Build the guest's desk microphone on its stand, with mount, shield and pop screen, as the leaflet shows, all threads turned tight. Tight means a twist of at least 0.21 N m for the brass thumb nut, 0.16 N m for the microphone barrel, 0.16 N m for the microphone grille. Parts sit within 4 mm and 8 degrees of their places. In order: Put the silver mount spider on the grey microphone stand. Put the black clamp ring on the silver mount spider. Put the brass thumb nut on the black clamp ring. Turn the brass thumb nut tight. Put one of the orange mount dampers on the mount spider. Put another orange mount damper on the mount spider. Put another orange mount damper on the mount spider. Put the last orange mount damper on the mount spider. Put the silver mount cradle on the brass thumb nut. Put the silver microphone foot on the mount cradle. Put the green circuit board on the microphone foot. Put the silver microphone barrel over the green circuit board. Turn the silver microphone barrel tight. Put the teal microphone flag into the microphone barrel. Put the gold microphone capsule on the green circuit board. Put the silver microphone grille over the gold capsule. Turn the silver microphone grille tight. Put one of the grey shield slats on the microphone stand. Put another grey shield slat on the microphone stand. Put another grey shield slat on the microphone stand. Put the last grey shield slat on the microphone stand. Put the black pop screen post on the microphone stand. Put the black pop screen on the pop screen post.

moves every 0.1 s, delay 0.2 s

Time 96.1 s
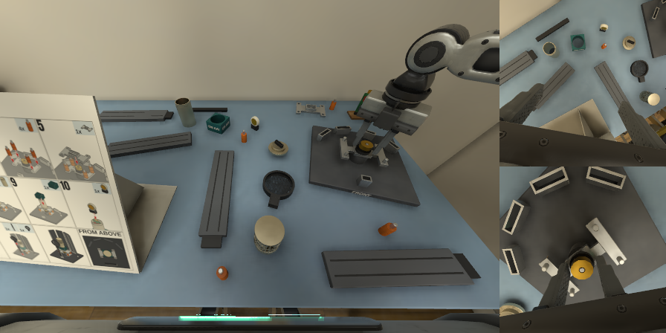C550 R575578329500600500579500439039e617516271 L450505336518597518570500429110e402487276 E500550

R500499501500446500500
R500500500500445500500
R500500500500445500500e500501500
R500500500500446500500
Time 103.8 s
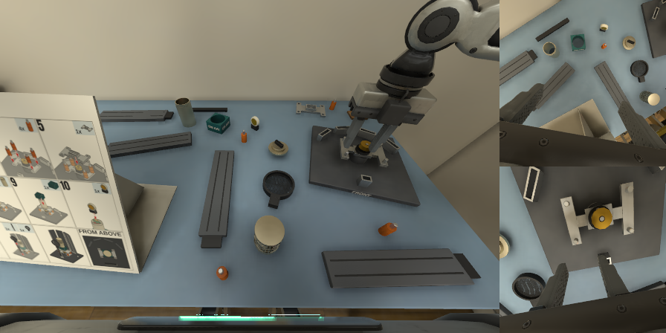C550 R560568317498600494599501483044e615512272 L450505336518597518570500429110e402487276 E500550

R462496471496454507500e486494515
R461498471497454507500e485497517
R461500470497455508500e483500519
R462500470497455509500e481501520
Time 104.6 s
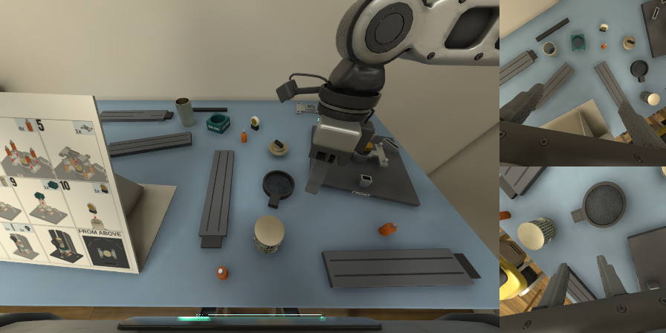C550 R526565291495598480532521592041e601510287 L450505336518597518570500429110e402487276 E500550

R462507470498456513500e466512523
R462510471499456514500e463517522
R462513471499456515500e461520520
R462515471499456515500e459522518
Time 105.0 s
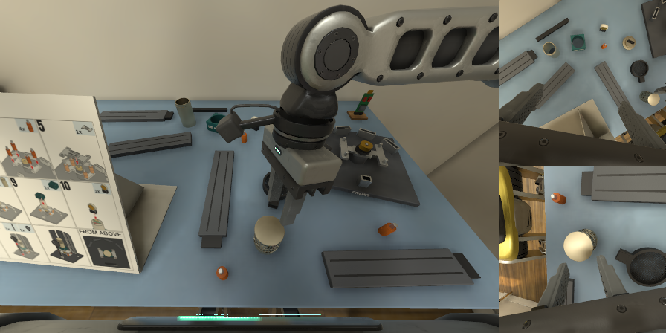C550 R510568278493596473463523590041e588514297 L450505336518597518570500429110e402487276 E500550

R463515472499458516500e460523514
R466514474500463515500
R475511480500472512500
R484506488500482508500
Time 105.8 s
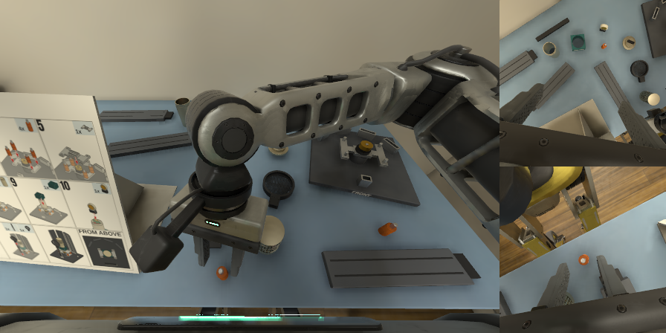C550 R487577261490593464403500525041e560529306 L450505336518597518570500429110e402487276 E500550

hold
R500500500
R500501499
R500505499
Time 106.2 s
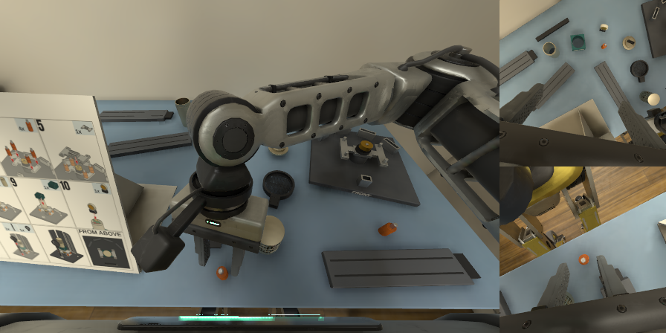C550 R487577261490593464403499525041e560529306 L450505336518597518570500429110e402487276 E500550

R500510498500501500500
R499516497
R498521496500501500500
R499521496
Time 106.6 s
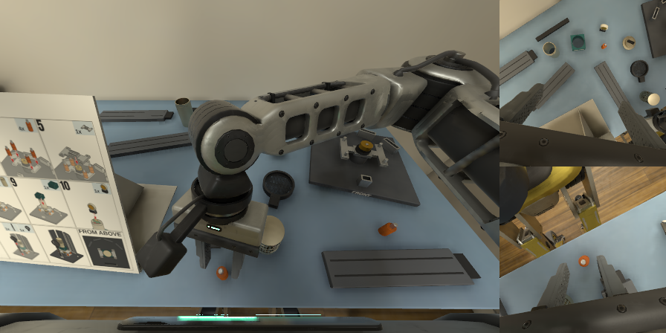C550 R487580260490593464403500526041e560530306 L450505336518597518570500429110e402487276 E500550

R499517497
R499511498
R500506499
hold
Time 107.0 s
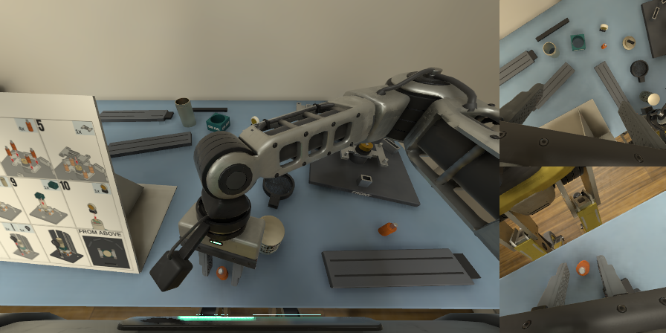C550 R487588259490593464404500527041e559535306 L450505336518597518570500429110e402487276 E500550

R500501500
R500500500500500500471
hold
hold
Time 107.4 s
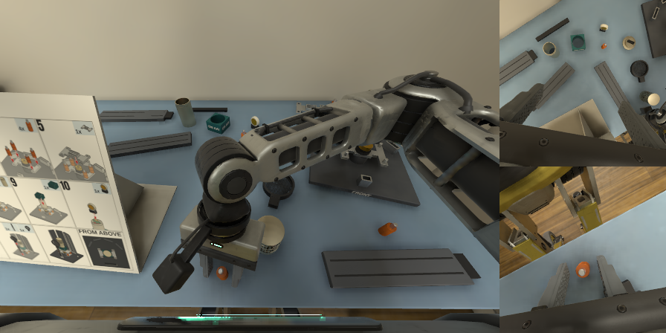C550 R487589259490593464404500527041e559536306 L450505336518597518570500429110e402487276 E500550

hold
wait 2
R500496500
R500491500
R502483503501502499500e503486501
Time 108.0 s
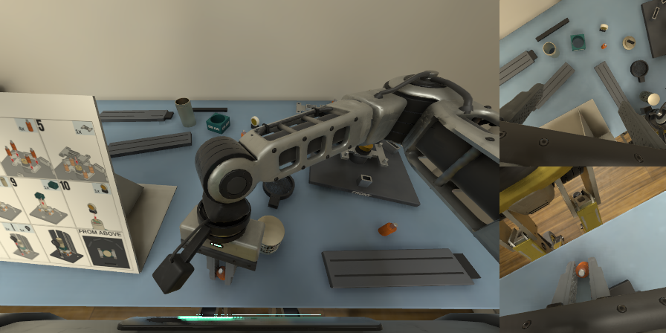C550 R487589259490593464404500527017e559536306 L450505336518597518570500429110e402487276 E500550

R506475507501504499500e508480501
R514470514501507498500
R521468521502511498500
R526466527502515498500
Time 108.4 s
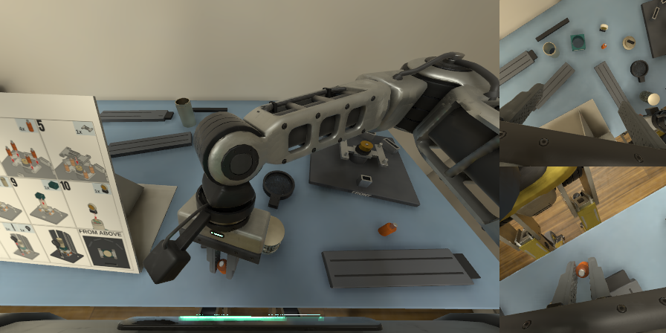C550 R489580261489593466405500531017e561531306 L450505336518597518570500429110e402487276 E500550

R529465530502517497500
R531466531503517497500
R531468532503517498500
R532475533502518498500
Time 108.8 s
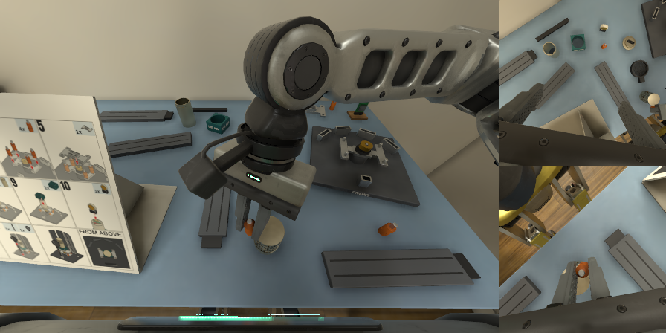C550 R500565273485595472415502552017e577522303 L450505336518597518570500429110e401487276 E500550

R533485535502519498500e537493478
R535498537502521499500e536500476
R537507538502522499500e536508475
R538512539502522500500e532512475
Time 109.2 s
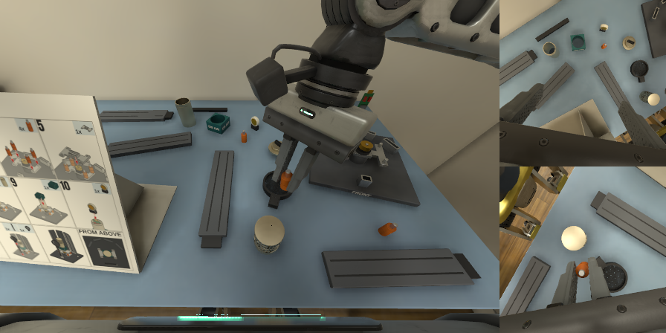C550 R515556288480596480433501574017e594517294 L450505336518597518570500429110e402487276 E500550

R538513540502522500500e528510475
R538513540501522501500
R538512540501522501500
R538511540501522502500
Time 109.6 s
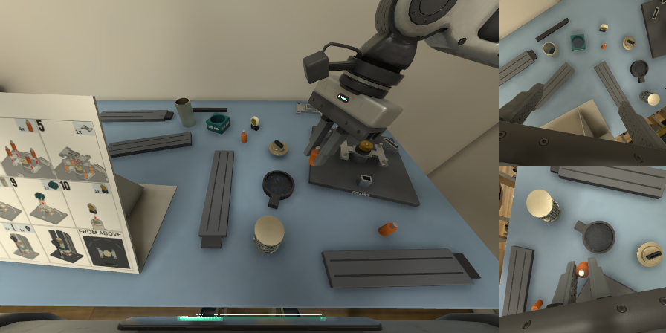C550 R531561305475596490461499592017e608521283 L450505336518597518570500429110e402487276 E500550

R538509539501523502500
R539508540500523503500
R538507540500522504500
R536507537500520504500
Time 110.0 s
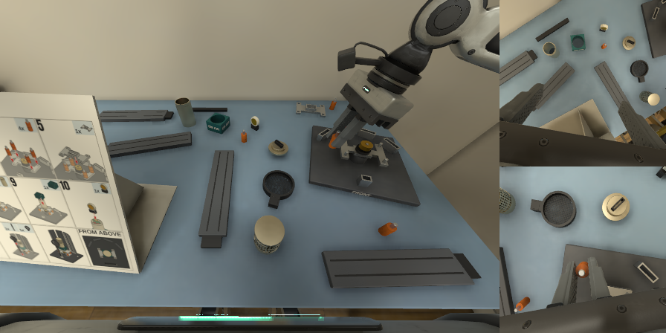C550 R548565322469595500494498600017e616525274 L450505336518597519570500429110e402487276 E500550

R531507532500518504500
R522508523500513503500e501500498
R512509513500507501500
R505507506500503500500
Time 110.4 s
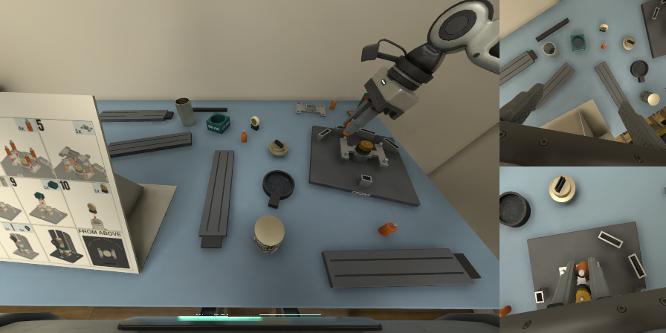C550 R563568338464593508523500597017e618528271 L450505336518597519570500429110e402487276 E500550

R501505502
R500503500
hold
hold
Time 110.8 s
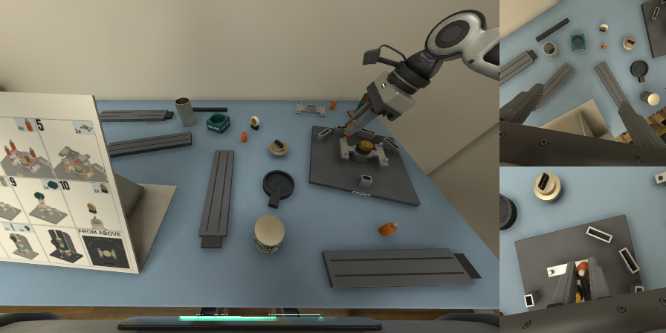C550 R565571340464593510527500596017e618528271 L450505336518597518570500429110e402487276 E500550

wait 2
R500502499
R500504499
R500505500
R500505500
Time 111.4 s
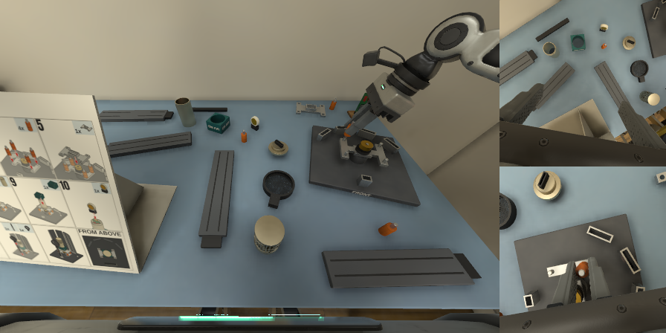C550 R565572340464593510527500596017e618528271 L450505336518597518570500429110e402487276 E500550

R500505500
R500505500
R500505500
R500506500
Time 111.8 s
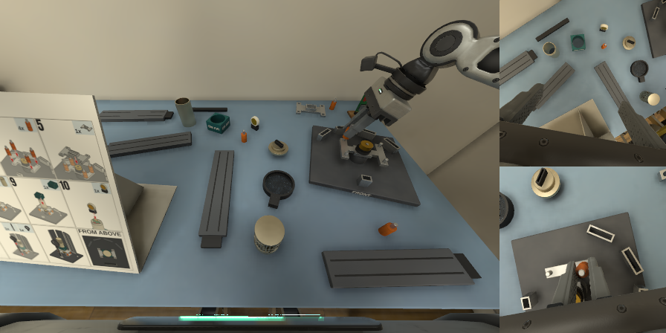C550 R565574340464593510527500596017e618529271 L450505336518597518570500429110e402487276 E500550

R500505500
R500505500500500500500
R500505500
hold
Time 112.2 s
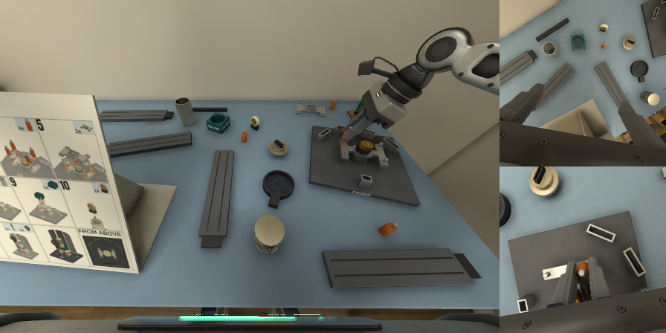C550 R565576340464593510527500596017e618530271 L450505336518597518570500429110e402487276 E500550

hold
hold
R500500500
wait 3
R500500500500500500515
hold
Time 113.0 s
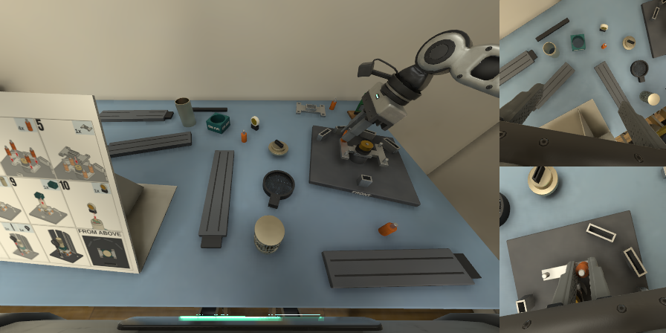C550 R565577340464593510527500596017e618530271 L450505336518597518570500429110e402487276 E500550

hold
hold
R500499500
R501496500
R501490500
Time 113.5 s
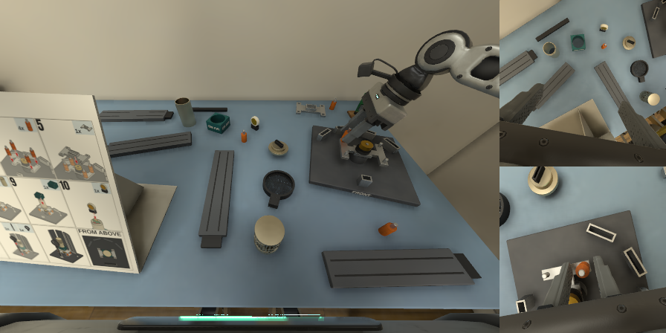C550 R565577340464593510527500596032e618530271 L450505336518597518570500429110e402487276 E500550

R499483500499502500500
R491483501497505499500
R476489504495510497500
R463497507493515495510
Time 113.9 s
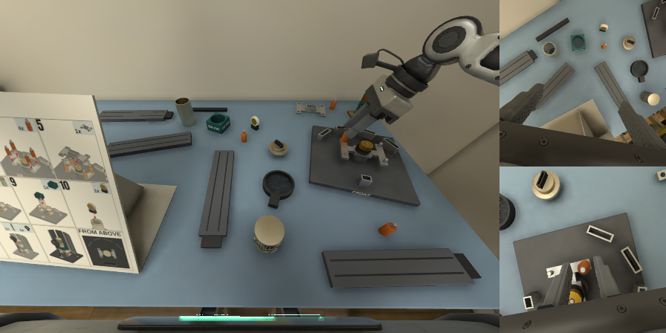C550 R564572340464593510530501596032e618529271 L450505336518597518570500429110e402487276 E500550

R453503509492519494500
R448506509492521494500e466492536
R446507510493521494500e460490536
R447507510493522494500e455490534
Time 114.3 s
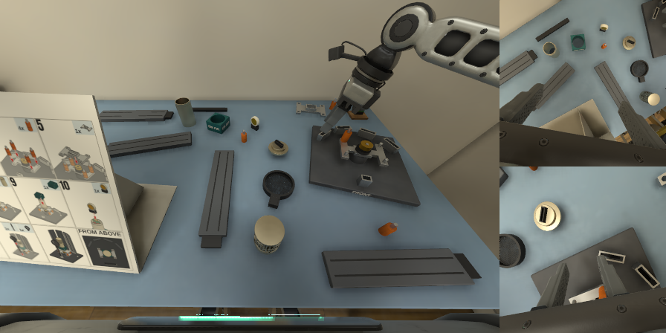C550 R547571343474596507552508585042e610526282 L450505336518597518570500429110e402487276 E500550

R447507510494522494500
R447507510495522493500
R447507510495522493500
R447507509496522494500
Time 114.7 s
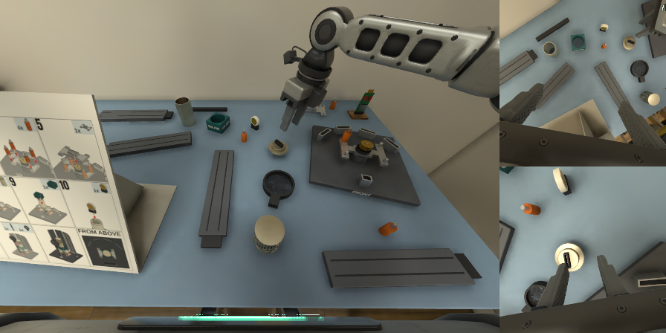C550 R524574347485599504577509563042e590522297 L450505336518597518570500429110e402487276 E500550

R449506509497521494500
R456505508498518494500e440497507
R468504506499513495500
R481502503500508498500
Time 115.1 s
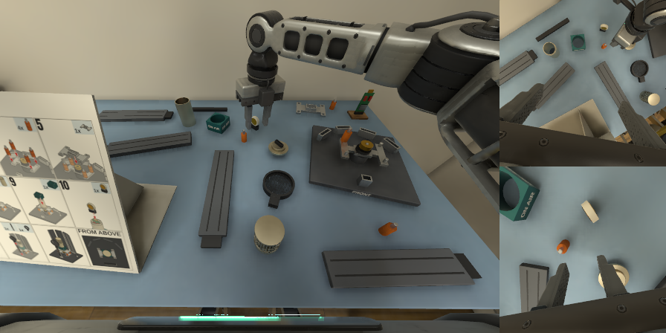C550 R501577351496600500594504535042e563522305 L450505336518597518570500429110e402487276 E500550

R492501501
R499500501500501500500
hold
R500500500
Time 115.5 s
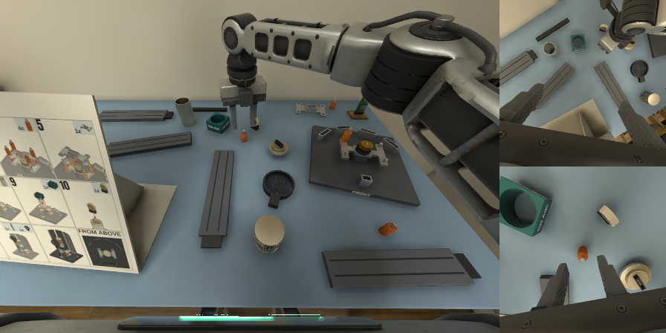C550 R494578352500600500597501525042e550522306 L450505336518597518570500429110e402487276 E500550

R500502500
R500506500
R500512500
R500518500500499500500
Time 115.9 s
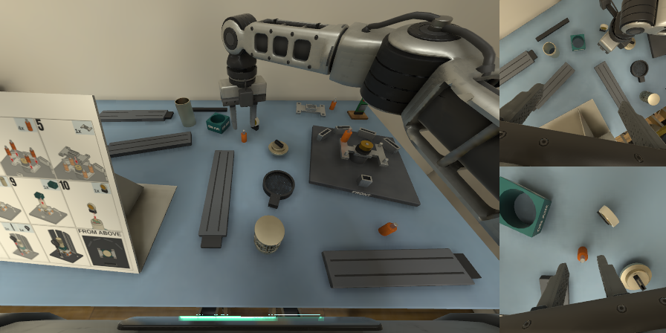C550 R494578353500600500597500525042e549522306 L450505336518597518570500429110e402487276 E500550

R500521500
R500519500
R499515500501500500500
R500509500
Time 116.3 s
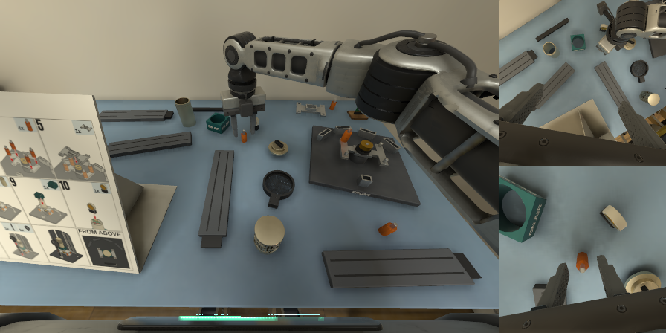C550 R494586353500600500597500526042e549526306 L450505336518597518570500429110e402487276 E500550

R500505500
hold
hold
R500500500500500500470
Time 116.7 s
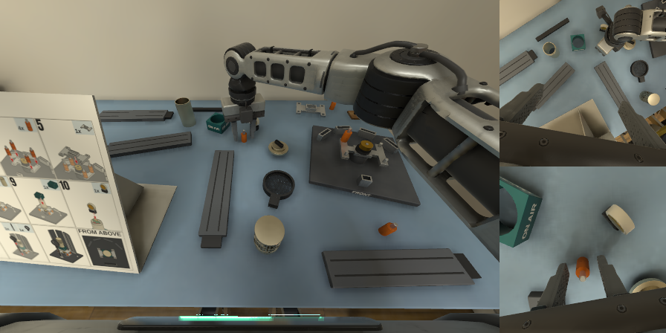C550 R494590353500600500597500525042e550528306 L450505336518597518570500429110e402487276 E500550

hold
hold
hold
hold
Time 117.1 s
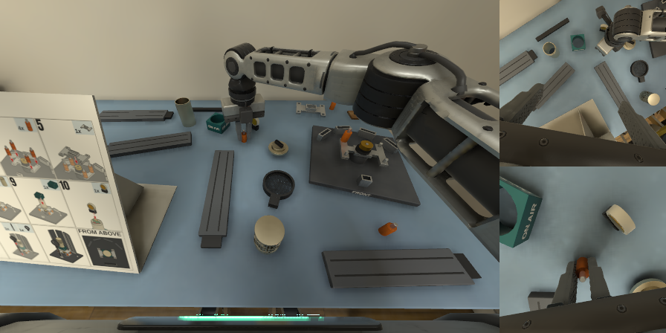C550 R494590353500600500597500525017e549528306 L450505336518597518570500429110e402487276 E500550

hold
R500496500
R501490500
R504483498
R510478496
R523476491e527483500
R534478486e543484496
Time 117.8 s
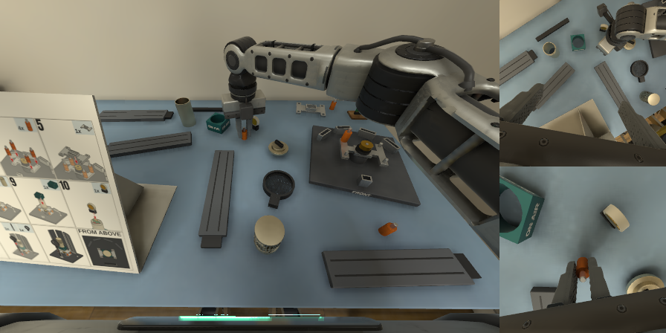C550 R495586352500600500597500526017e551526306 L450505336518597518570500429110e402487276 E500550

R543480482e550487493
R548483480e553488488
R551487479e551491485
R552491479e551494480
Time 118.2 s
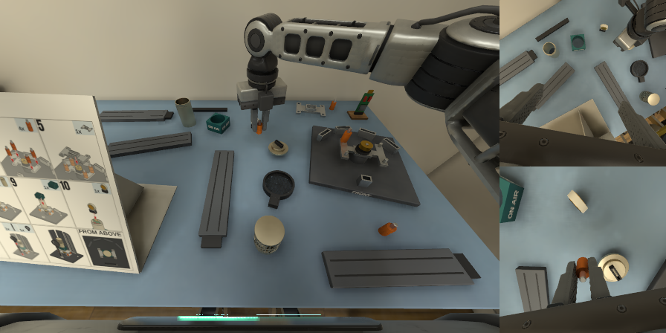C550 R508576347500600501597500526017e568520305 L450505336518597518570500429110e402487276 E500550

R552494479
R553495478
R553495478
R552496479
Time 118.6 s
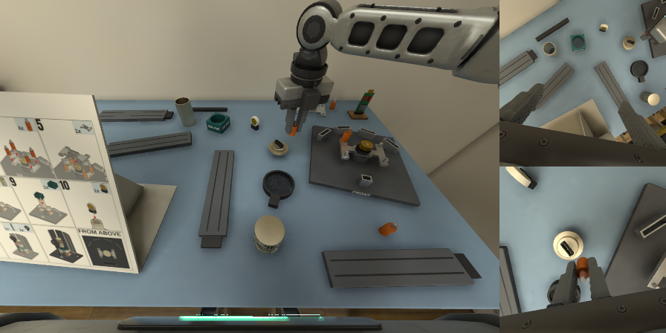C550 R531571338500600501597500526017e590517296 L450505336518597518570500429110e402487276 E500550

R549497480
R544499482
R531502488499501500500e520503477
R518506493e510501487
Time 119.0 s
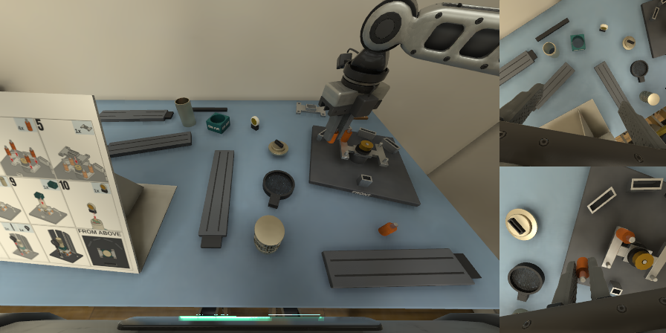C550 R553569329500600501597500525017e608519282 L450505336518597518570500429110e402487276 E500550

R507507497499500499500
R502505499
hold
R500501500
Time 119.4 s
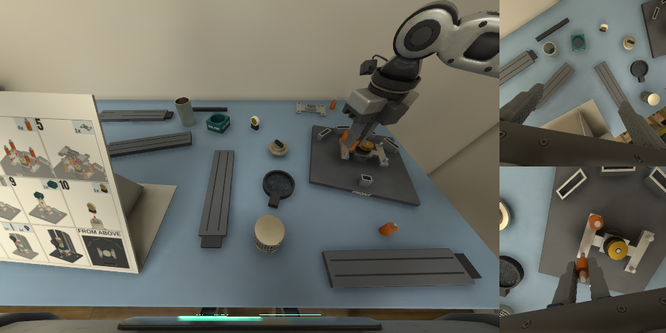C550 R562571325500600500597500525017e614520275 L450505336518597518570500429110e402487276 E500550

hold
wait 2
R500501501
R500503502
R500505501
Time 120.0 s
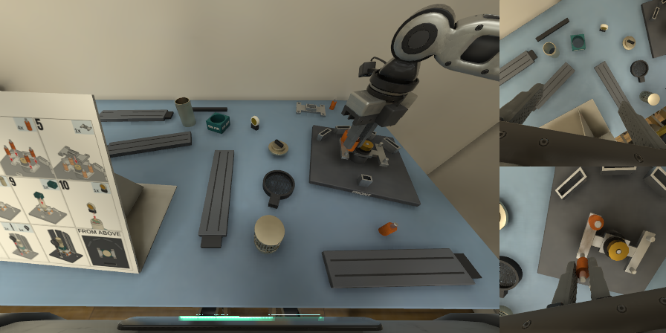C550 R562572325500600500597500525017e614520275 L450505336518597518570500429110e402487276 E500550

R500505500
R500505500
R500505500
R500506500
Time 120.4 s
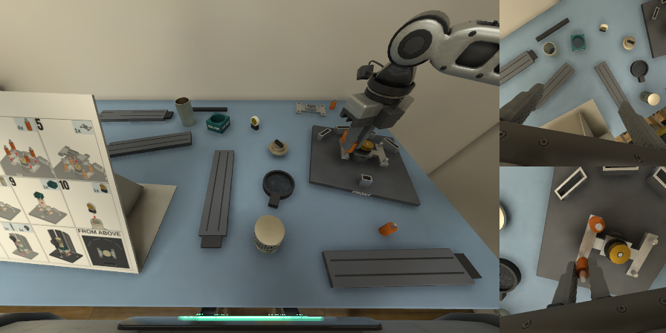C550 R562574325500600500597500525017e614521276 L450505336518597518570500429110e402487276 E500550

R500506500
R500505500
R500504500
R500504500
